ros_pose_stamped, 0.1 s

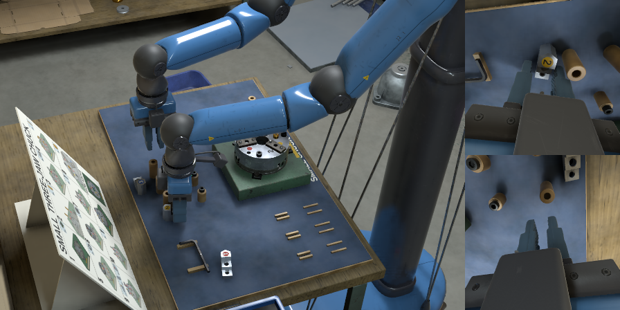R 582 -70 84, 0 0 -100, 100 -4 0, 17. L 580 113 35, 0 0 -100, -28 -96 0, 30. Base. Camera 933 1249 1250, -29 -69 -66, -93 35 4
right_pose: {position: {x: 0.5818, y: -0.0697, z: 0.0844}, orientation: {x: -0.722, y: -0.692, z: -0.001, w: 0.003}}
right_gripper: {position: 0.0167}
left_pose: {position: {x: 0.5803, y: 0.1130, z: 0.0353}, orientation: {x: -0.990, y: 0.142, z: -0.002, w: 0.001}}
left_gripper: {position: 0.0300}
base: {forward: 0.0000, left: 0.0000, turn_left: 0.000}

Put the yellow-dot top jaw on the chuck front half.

right_pose: {position: {x: 0.5816, y: -0.0697, z: 0.0845}, orientation: {x: -0.722, y: -0.692, z: -0.001, w: 0.003}}
left_pose: {position: {x: 0.5803, y: 0.1129, z: 0.0330}, orientation: {x: -0.990, y: 0.142, z: -0.002, w: 0.001}}
base: {forward: 0.0001, left: 0.0001, turn_left: 0.000}
